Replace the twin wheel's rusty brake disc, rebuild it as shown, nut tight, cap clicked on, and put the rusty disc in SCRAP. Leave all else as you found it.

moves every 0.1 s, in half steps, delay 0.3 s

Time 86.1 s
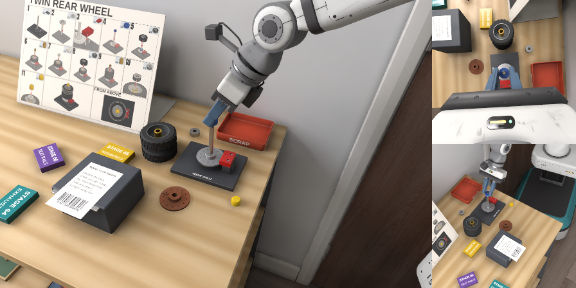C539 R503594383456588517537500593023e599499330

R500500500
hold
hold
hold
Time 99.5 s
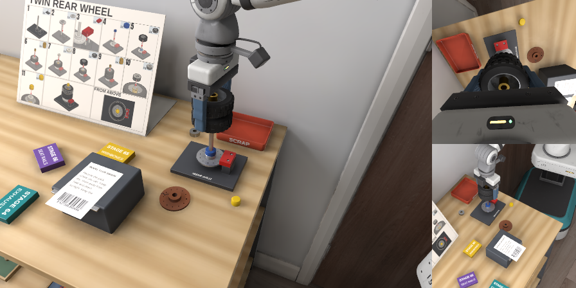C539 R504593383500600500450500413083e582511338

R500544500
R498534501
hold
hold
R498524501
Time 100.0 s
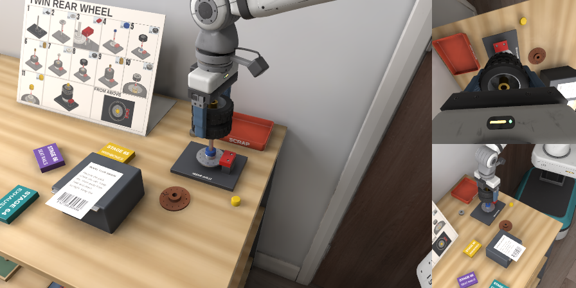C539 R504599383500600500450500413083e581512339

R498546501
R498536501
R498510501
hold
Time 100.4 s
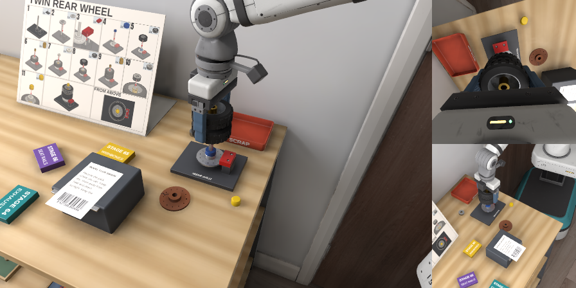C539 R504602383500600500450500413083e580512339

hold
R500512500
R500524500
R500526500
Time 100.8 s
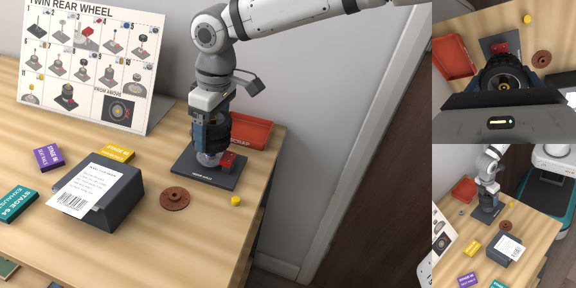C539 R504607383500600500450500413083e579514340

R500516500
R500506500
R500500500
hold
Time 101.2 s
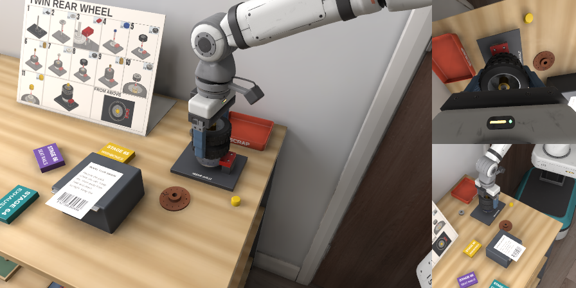C539 R504611383500600500450500413083e578515340

hold
R500502500500500500512
hold
hold
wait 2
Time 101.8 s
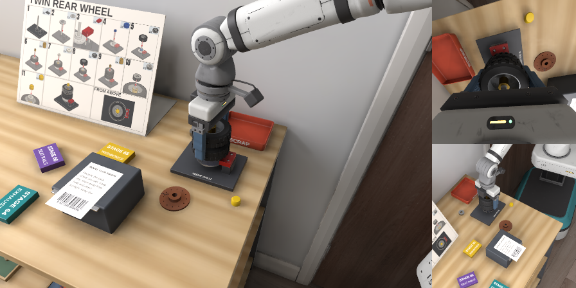C539 R504612383500600500450500413083e578515341

hold
R500468500
R498436501
R495418503500494500500
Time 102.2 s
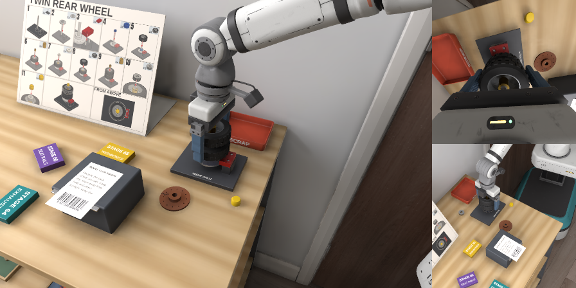C539 R504612383500600500450500413095e577515341

R486422511500486500460
R468444532500476500460
R456472549500468500460
R455498564500466500460
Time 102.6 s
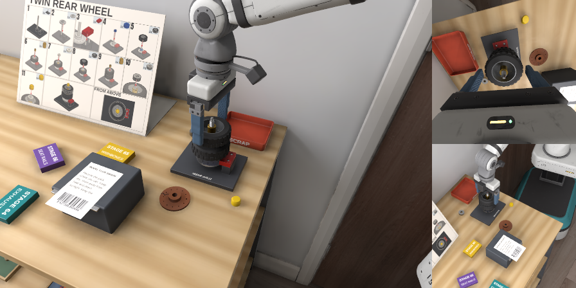C539 R503599383500600500453500412095e580512339

R464510570500464500466
R478524573500464500500
R489540569502464499500
R498554560503464501500
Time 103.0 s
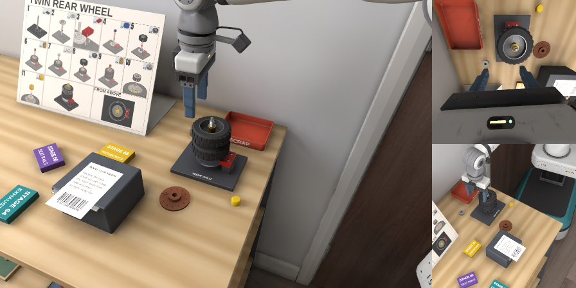C539 R494593395500600500475500403064e574520345

R502564548501464502500
R506570536500466500500
R506574525500466500500
R503570512500468500500
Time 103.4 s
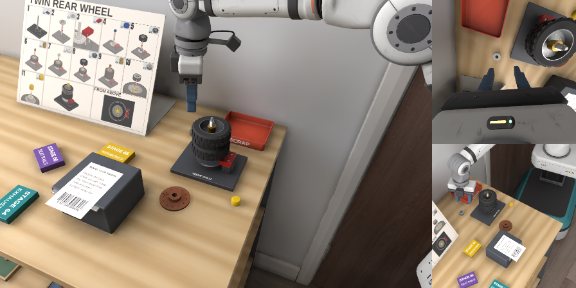C539 R492603409500600500503500400044e568532354

R502558506501474502500
R501532502503486501500
hold
R500498500500500500500
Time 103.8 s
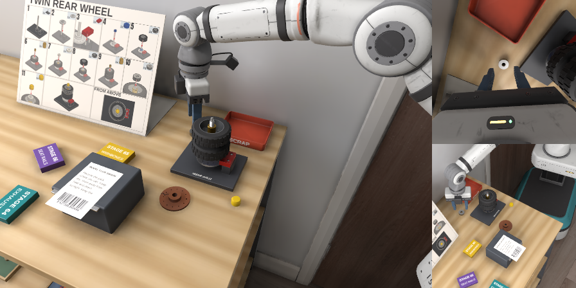C539 R493618413500600499528499404044e566539359

hold
hold
R502512499
R502526499
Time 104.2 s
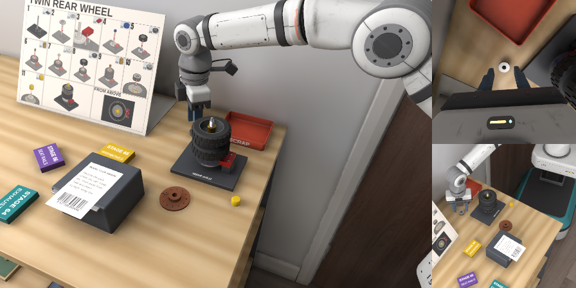C539 R493621414500600500531500405044e566539359

R500530500
R500522500
R500512500
hold
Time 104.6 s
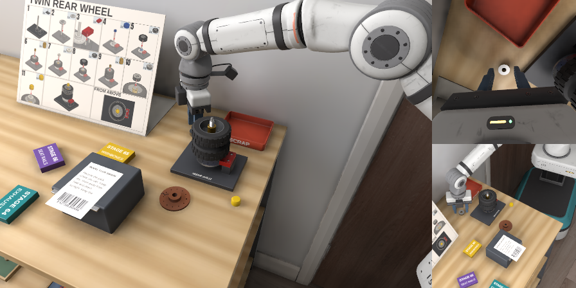C539 R494625414500600500531500405044e565540360

hold
R500498500500500500460
R500498500500500500460
R500500500500500500460
R502500499500500500461
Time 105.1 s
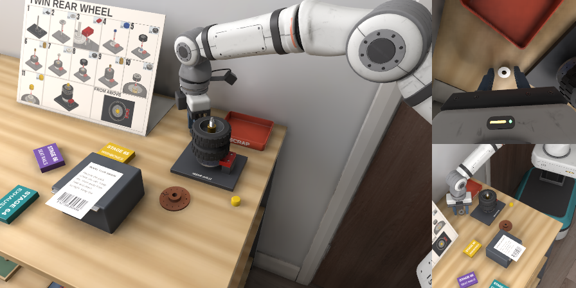C539 R493627414500600500531500405044e565541360

hold
hold
hold
hold
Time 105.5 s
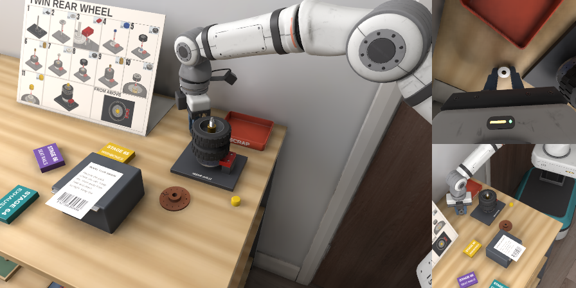C539 R494627414500600500531500405027e565541360

R500474500500490500500
R501448497500482500500
R505430490500474500500
R507426481500468500500
R509424473500464500500
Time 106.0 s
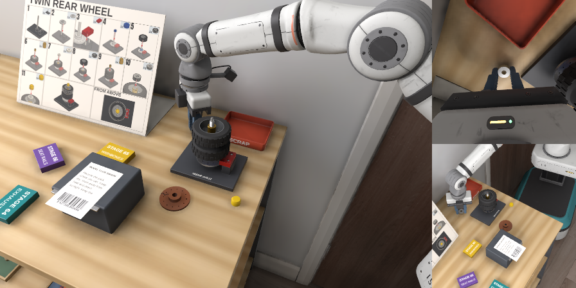C539 R493623414500600500536500407026e565541360

R512428466500464500500
R514434458500464500500
R517438452499464498500
R520446445499464498500
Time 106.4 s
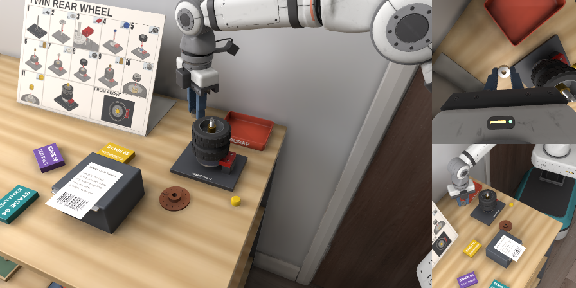C539 R495607409500600500557500418026e569532356

R521454439500466500500
R522464434500466500500
R523474431500466500500
R519490441499470498500
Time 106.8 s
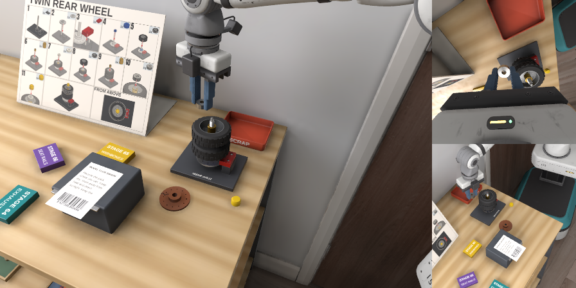C539 R499595398500600500577500437026e574521348

R514500455499478498500
R508504476500488500500
hold
hold
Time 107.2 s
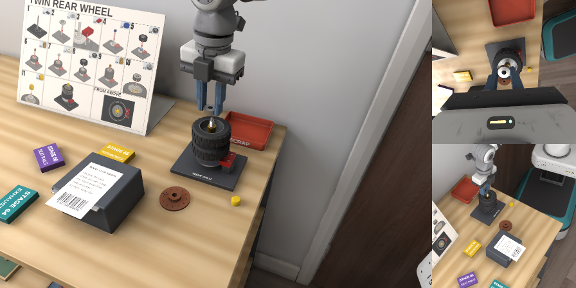C539 R503591384500600500590500457026e581512339

hold
hold
hold
hold
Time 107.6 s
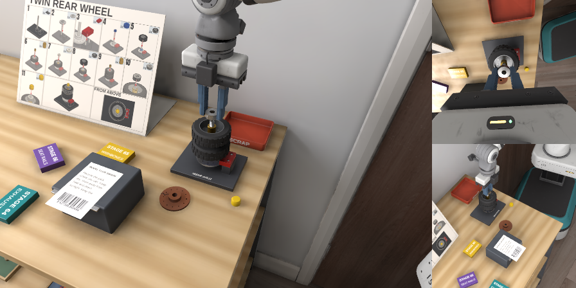C539 R504591382500600500592500460026e582510337

R500512500
R498524501
R498524501
R500516500
hold
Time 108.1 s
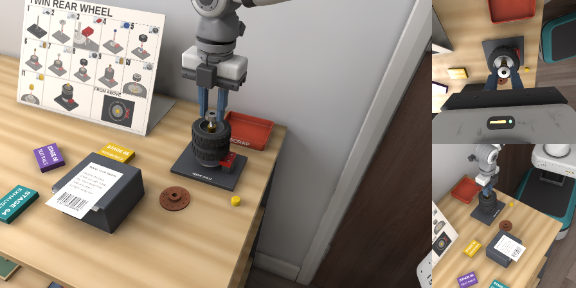C539 R504593382500600500591500460026e582510338

R499504498
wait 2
R499504498498546501500
R497504499498592501500
R497504499498610501500
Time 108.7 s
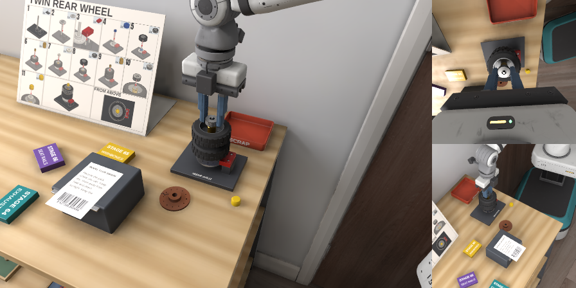C539 R504595383500600500591500460026e581511338

R497504499498612501500
R497504499498612501500
R497504499500612500500
R497504499500612500500
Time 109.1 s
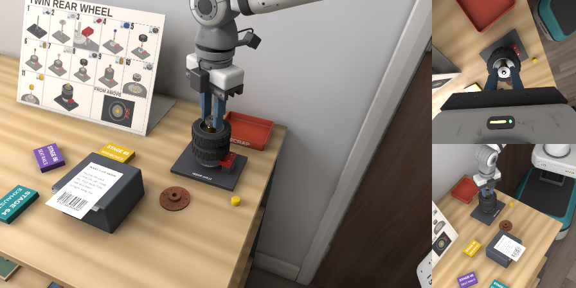C539 R504595383500600500557500418026e581511338

R497504499498612501500
R497504499498612501500
R499504498499612503500
R499504498499612503500
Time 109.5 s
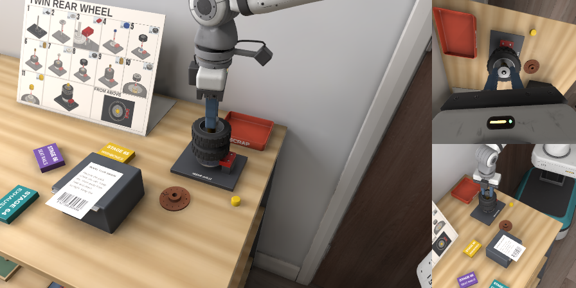C539 R504596383500600500477500403026e581511338

R499504498498612501500
R499504498498612501500
R499504498498612501500
R499502498498612501500
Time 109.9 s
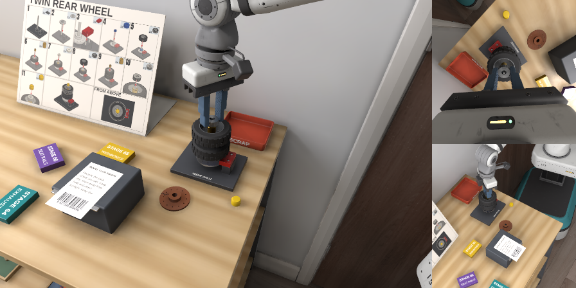C539 R504596383500600500412500452026e581511338

R499502498498612501500
R499502498499612503500
R499502498501612502500
R499502498500612500500
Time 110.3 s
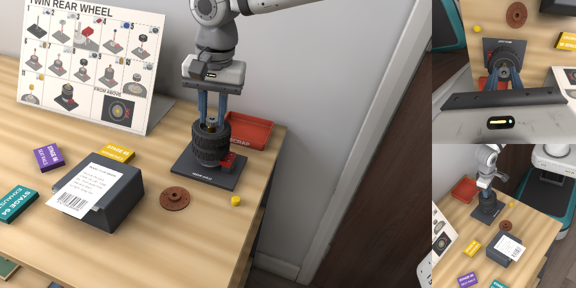C539 R504596383500600500405500533026e581511338

R499502498500612500500
R499502498501612502500
R499502498501604502510
R499500498500564500500
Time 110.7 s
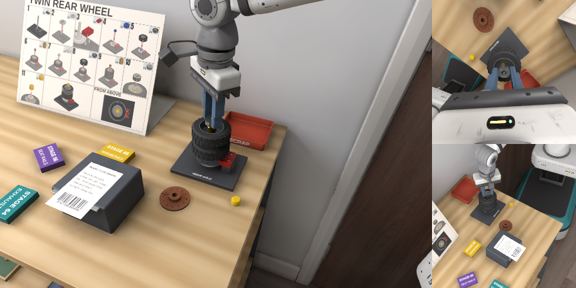C539 R504596383500600500461500592026e581511338

R499500498500516500500
R500498500500458500500
R500498500500412500500
R501500502500394500500
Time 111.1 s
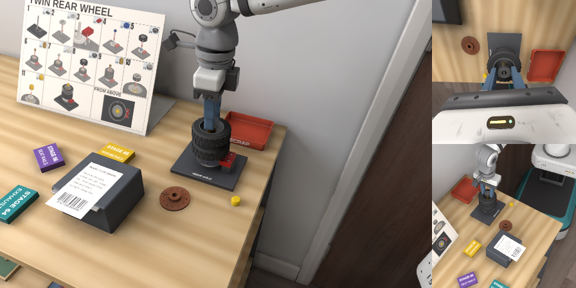C539 R504596383500600500528500596036e581511338

R501500502500390500500
R500498500500388500500
R498498501500390500500
R498500501500390500500
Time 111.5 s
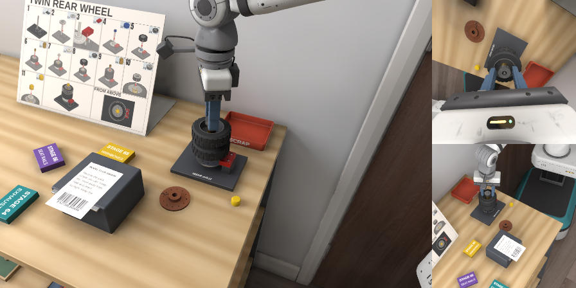C539 R504596383500600500476500597036e581511338

R500500500500390500500
R500500500500390500500
R500498500500390500500
R500500500500388500500
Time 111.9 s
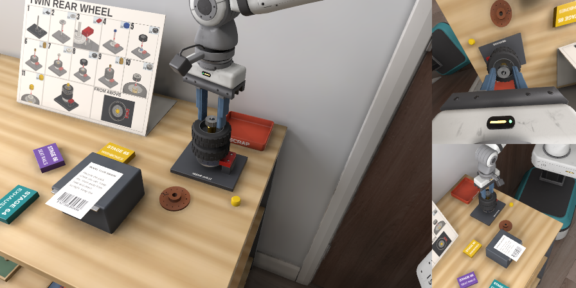C539 R504596383500600500412500547036e581511338

R500500500500388500500
R500500500502390499500
R499500498502390499500
R499500498500390500500
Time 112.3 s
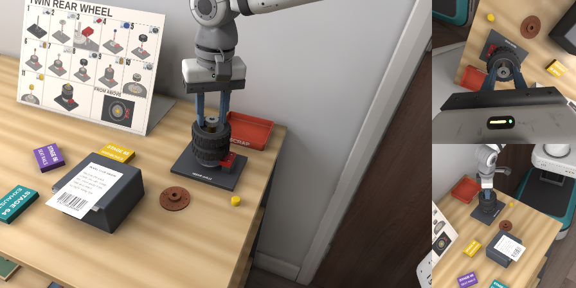C539 R504596383500600500406500466036e581511338

R500498500500390500500
R500498500500390500500
R501500497502390499500
R502500499502390499500
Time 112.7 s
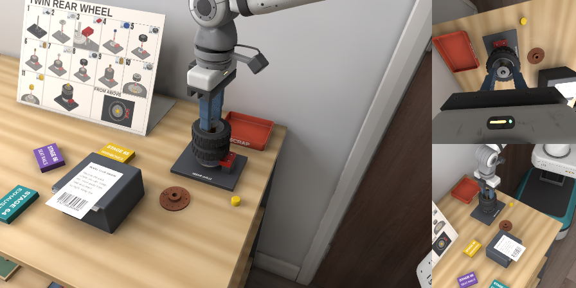C539 R503596383500600500462500407036e581511338

R500500500500390500500
R500500500500390500500
R502500499500388500500
R502498499500388500500
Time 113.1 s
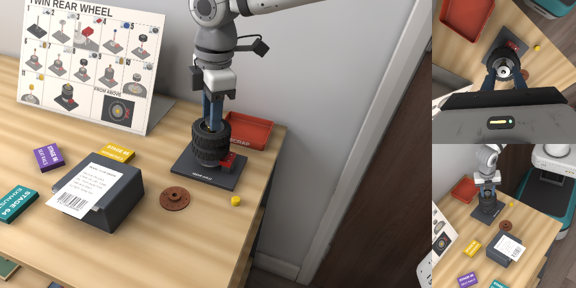C539 R503596382500600500543500410036e581511338

R501498502502390499500
R501500502502390499500
R502500499500390500500
R502500499500390500500
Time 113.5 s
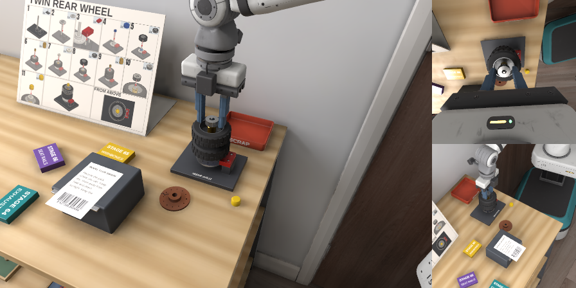C539 R504596382500600500596500472036e581511338

R500500500500398500500
R500500500500436500500
R501500502500478500500
R500498500500496500500
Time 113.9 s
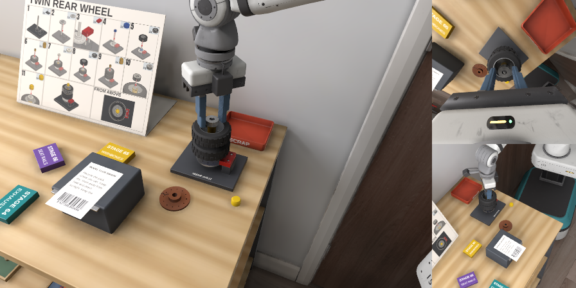C539 R504596383500600500585500553036e581511338

R500498500500500500464
hold
hold
R499500498
